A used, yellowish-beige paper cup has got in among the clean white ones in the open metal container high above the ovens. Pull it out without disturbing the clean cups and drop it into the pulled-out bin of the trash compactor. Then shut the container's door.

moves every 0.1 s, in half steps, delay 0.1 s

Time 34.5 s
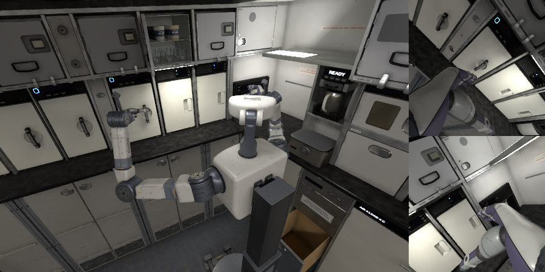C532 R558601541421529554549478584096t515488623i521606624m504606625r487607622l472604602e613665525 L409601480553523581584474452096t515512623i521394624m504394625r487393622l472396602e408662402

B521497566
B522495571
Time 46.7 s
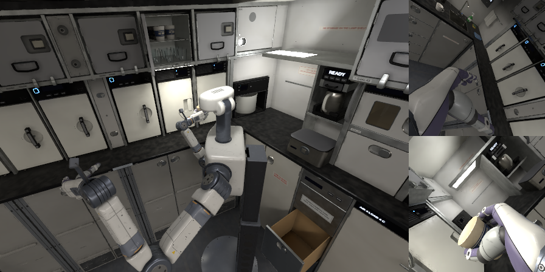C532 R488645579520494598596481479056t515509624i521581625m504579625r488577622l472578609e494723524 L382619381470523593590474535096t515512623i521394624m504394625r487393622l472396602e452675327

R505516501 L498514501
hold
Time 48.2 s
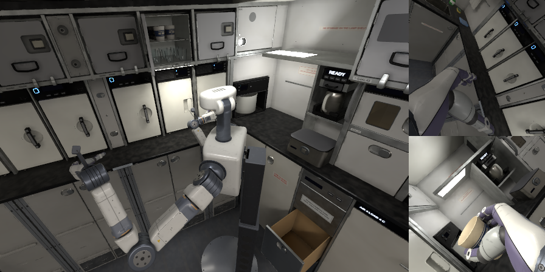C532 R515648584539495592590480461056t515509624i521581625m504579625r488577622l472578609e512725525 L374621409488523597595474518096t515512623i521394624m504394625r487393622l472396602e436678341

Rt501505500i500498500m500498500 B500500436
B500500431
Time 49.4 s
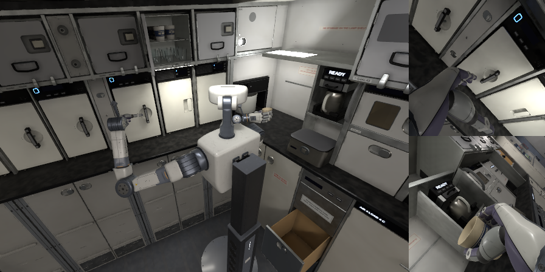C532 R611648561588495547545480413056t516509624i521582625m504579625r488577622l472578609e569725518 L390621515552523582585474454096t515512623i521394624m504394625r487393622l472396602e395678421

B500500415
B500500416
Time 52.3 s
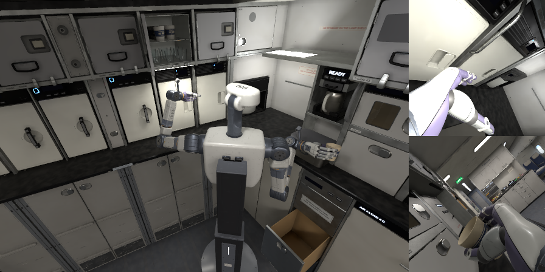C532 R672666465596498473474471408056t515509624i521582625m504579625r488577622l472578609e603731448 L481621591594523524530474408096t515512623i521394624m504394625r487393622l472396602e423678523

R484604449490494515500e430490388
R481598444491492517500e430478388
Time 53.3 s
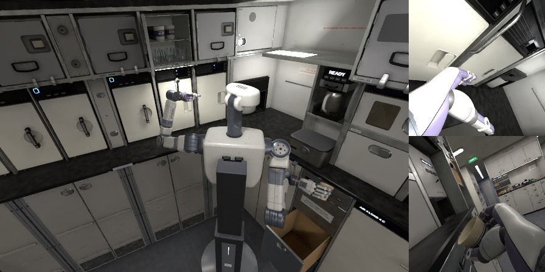C532 R665719442595528488502456410056t515509624i521582625m504579625r488577622l472578609e580716399 L481621591594523524530474408096t515512623i521394624m504394625r487393622l472396602e423678523

R506612499503496529500e512500500
R505610501504496528500e510506506
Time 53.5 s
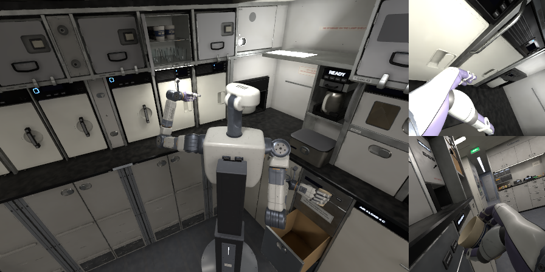C532 R666731442592537490508457410056t515509624i521582625m504579625r488577622l472578609e581715398 L481621591594523524530474408096t515512623i521394624m504394625r487393622l472396602e423678523

R504612500504496528500e506508510
R502612499504498528500e502510515
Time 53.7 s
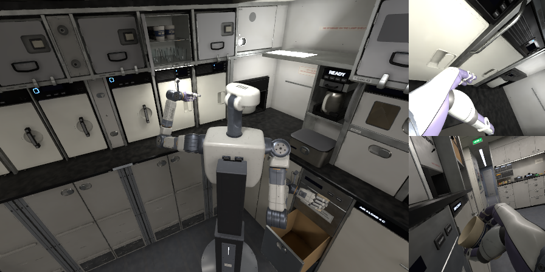C532 R666743442589546492513459410056t516509624i521582625m504579625r488577622l472578609e582716398 L481621591594523524530474408096t515512623i521394624m504394625r487393622l472396602e423678523

R502610499504498528500e503512517
R500612500506498526500e506512518
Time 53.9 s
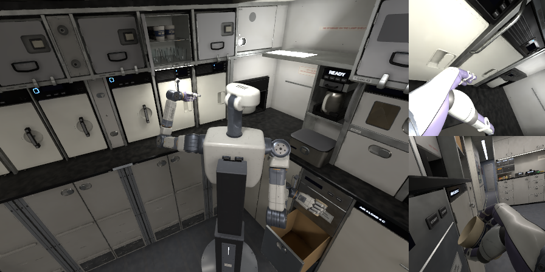C532 R666755442584554494518462409056t516509624i521582625m504579625r488577622l472578609e582717400 L481621591594523524530474408096t515512623i521394624m504394625r487393622l472396602e423678523

R499610498506496526500e508512518
R496612498506496526500e509512520
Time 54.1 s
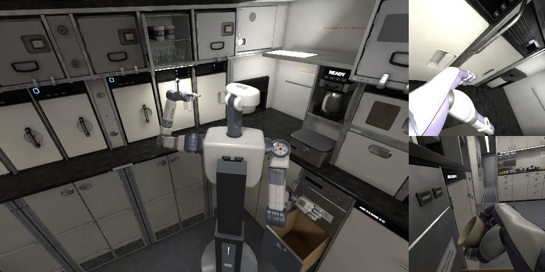C532 R666767442579561496522465409056t516509624i521582625m504579625r488577622l472578609e583718402 L481621591594523524530474408096t515512623i521394624m504394625r487393622l472396602e423678523

R496610498506498526500e510514522
R494610497507498524500e512516525
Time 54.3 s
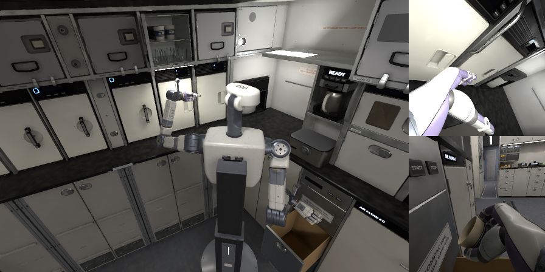C532 R666778441573568498526469408056t516509624i521582625m504579625r488577622l472578609e584720404 L481621591594523524530474408096t515512623i521394624m504394625r487393622l472396602e423678523

R492608498507498519500e514516529
R491600496505498516500e516516532
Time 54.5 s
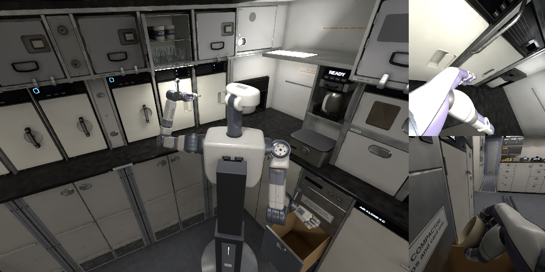C532 R665790441567574500529474408056t516509624i521582625m504579625r488577622l472578609e585721406 L481621591594523524530474408096t515512623i521394624m504394625r487393622l472396602e423678523

R495590499503500510500e518518536
R497586499501500506500
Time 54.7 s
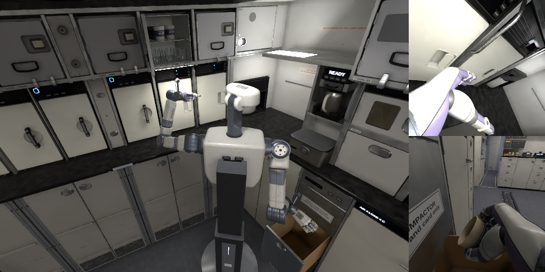C532 R664801441563577502531477408056t516509624i521582625m504579625r488577622l472578609e587723410 L481621591594523524530474408096t515512623i521394624m504394625r487393622l472396602e423678523

R500580500
R500564500e505518553
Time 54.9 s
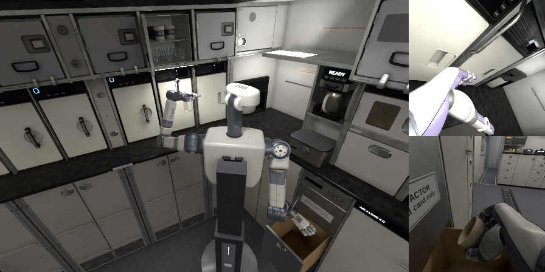C532 R664810441562579502531479407056t516509624i521582625m504579625r488577622l472578609e589725414 L481621591594523524530474408096t515512623i521394624m504394625r487393622l472396602e423678523

R500548500e483516554
R497526499e480512537
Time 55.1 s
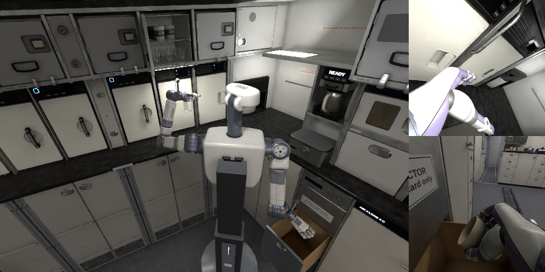C532 R664817441562579503531478408056t516509624i521582625m504579625r488577622l472578609e590727419 L481621591594523524530474408096t515512623i521394624m504394625r487393622l472396602e423678523

R497510499
hold
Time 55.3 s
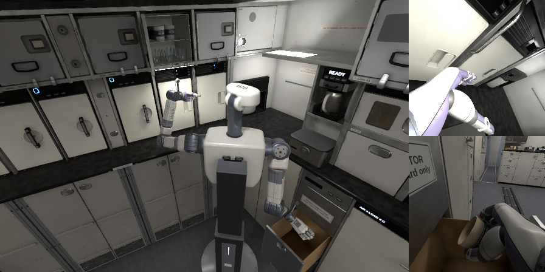C532 R664820441561579503531479407056t516509624i521582625m504579625r488577622l472578609e588728424 L481621591594523524530474408096t515512623i521394624m504394625r487393622l472396602e423678523

hold
hold
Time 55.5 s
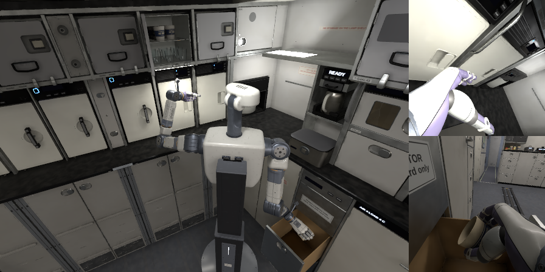C532 R664820441561579502531479407056t516509624i521582625m504579625r488577622l472578609e588729424 L480621591594523524530474408096t515512623i521394624m504394625r487393622l472396602e423678523

Rt500502500i500499500m500499500
Rt499500500i500499500m500499500
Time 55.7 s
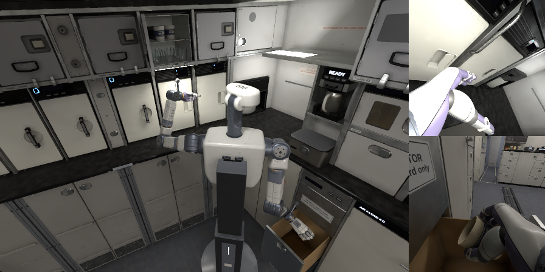C532 R664820441561579502531479407056t516509624i521582625m504579625r488577622l472578609e588729424 L481621591594523524530474408096t515512623i521394624m504394625r487393622l472396602e423678523

Rt500498500i500502500m500502500r500502500l500502500
Rt500496500i500505500m500505500r500505500l500505500
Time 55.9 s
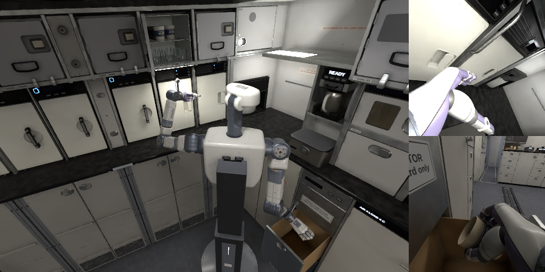C532 R664820441561579502531479407056t515509624i521582625m504579625r488577622l472578609e588729424 L481621591594523524530474408096t515512623i521394624m504394625r487393622l472396602e423678523

Rt500490500i500511500m500514500r500516500l500512500
Ri500510500m500513500r500515500l500516498
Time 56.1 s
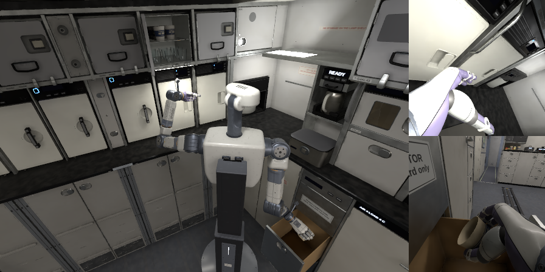C532 R664820441561579502531479407060t515507624i521584625m504581625r488579622l472580609e588729424 L481621591594523524530474408096t515512623i521394624m504394625r487393622l472396602e423678523

Rt500495500
hold
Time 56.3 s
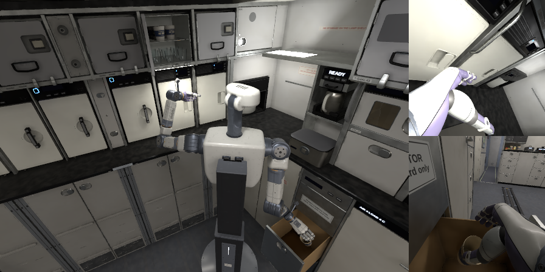C532 R664820441561579502531479407076t515500624i521592625m504591626r488591622l472591608e588729424 L481621591594523524530474408096t515512623i521394624m504394625r487393622l472396602e423678523

Rt500501500l500502499
hold
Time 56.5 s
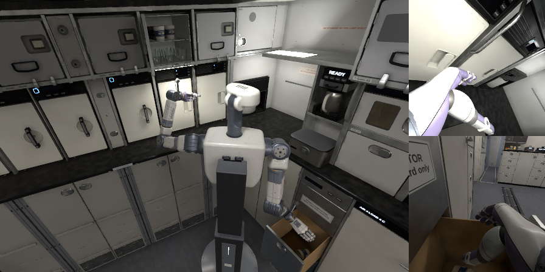C532 R664820441561579502531479407080t515499624i521594625m504594625r488594622l473594607e588729424 L481621591594523524530474408096t515512623i521394624m504394625r487393622l472396602e423678523

hold
hold
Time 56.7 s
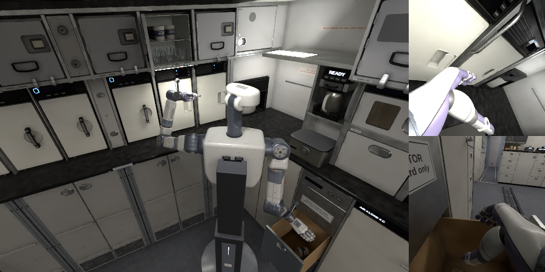C532 R664820441561579502531479407079t515499624i521594625m504594625r488594622l473594608e588729424 L481621591594523524530474408096t515512623i521394624m504394625r487393622l472396602e423678523

hold
hold
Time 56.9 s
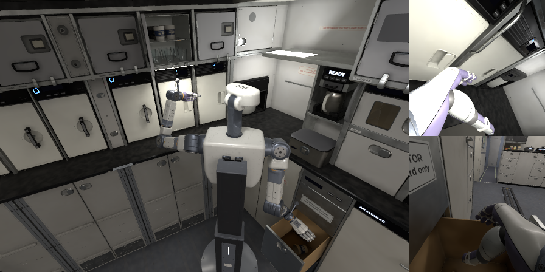C532 R664820441561579502531479407079t515500624i521594625m504594625r488594622l473593608e588729424 L481621591594523524530474408096t515512623i521394624m504394625r487393622l472396602e423678523

hold
hold
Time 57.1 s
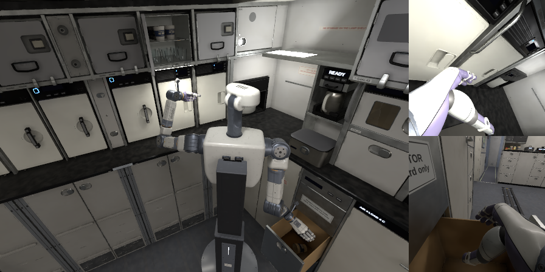C532 R664820441561579502531479407079t515500624i521594625m504594625r488594622l473593608e588729424 L481621591594523524530474408096t515512623i521394624m504394625r487393622l472396602e423678523

hold
hold
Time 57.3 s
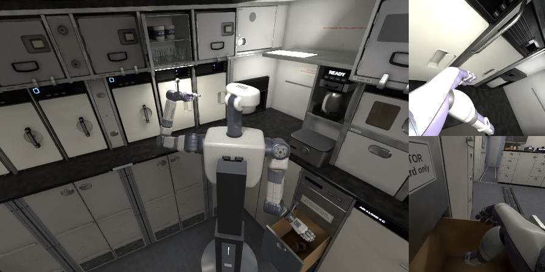C532 R664820441561579502531479407079t515500624i521594625m504594625r488594622l473593608e588729424 L481621591594523524530474408096t515512623i521394624m504394625r487393622l472396602e423678523

R491480501 L481494488503498501500t500496501i500505501m500505500r500505500l500503502
R484458500 L462486474507496500500
